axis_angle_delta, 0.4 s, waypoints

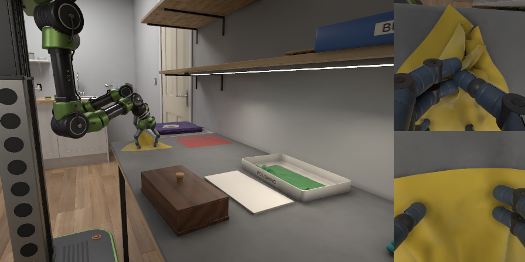R 424 -30 820, -3 0 -100, -99 10 3, 66, tips 0 -42 146, 12 41 147, -12 41 146. L 438 119 876, 4 0 -100, 100 -5 4, 0, tips 0 3 144, 12 -6 146, -12 -7 145. Base. Camera 118 -1254 1147, 43 88 -20, 90 -44 1

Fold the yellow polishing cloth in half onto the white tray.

right position: 0.0 0.1 -0.4; gripper: 6.6; thumb: 0.0 0.0 0.0; index: 0.0 0.1 0.0; middle: 0.0 0.0 0.0
left thumb: 0.0 -2.2 -1.4; index: 0.0 1.9 -0.9; middle: 0.0 1.6 -0.8
base: 0.0 0.0 0.0
